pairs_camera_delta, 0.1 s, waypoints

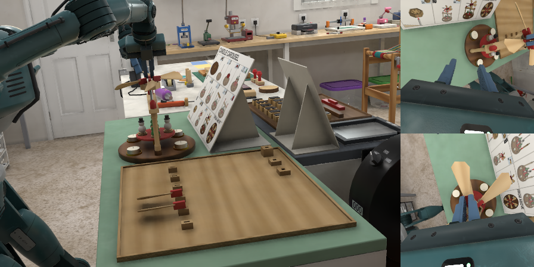R -155 -181 1344, 1 72 70, 99 -11 10, 7. L -199 -211 1540, 38 90 -21, -35 -7 -93, 48. Base. Camera 450, -8 -95 -29

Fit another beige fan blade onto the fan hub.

R: position x=+8 y=-1 z=+0 rotation rx=+1.6 ry=+17.4 rz=+5.5 grip=-7 | L: position x=-1 y=-1 z=+0 rotation rx=+0.3 ry=+0.4 rz=-0.2 | base forward=+1 left=-1 turn_left=+0.0
